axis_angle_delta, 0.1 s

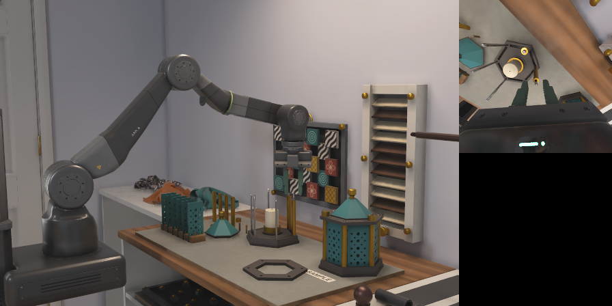R 706 -148 996, 0 0 -100, 75 -66 0, 30. Base. Camera -364 -1486 1325, 53 84 -12, 85 -53 -1

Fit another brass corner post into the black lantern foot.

position: -0.3 1.6 1.7; rotation: -0.66 0.72 0.22 0.1
base: 0.0 0.0 0.0
